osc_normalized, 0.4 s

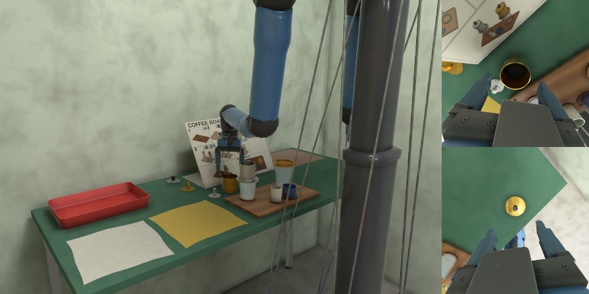R 215 -481 178, 0 0 -100, -65 -76 0, 76. L 440 83 102, 0 0 -100, -77 -64 0, 88. Base. Camera -635 949 552, 77 -59 -26, -61 -79 -1

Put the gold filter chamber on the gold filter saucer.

[0.000, 0.000, 0.000, 0.000, 0.000, 0.000, -0.62, 0.001, 0.000, -0.064, 0.000, 0.000, 0.000, -0.87, 0.000, 0.000, 0.000]
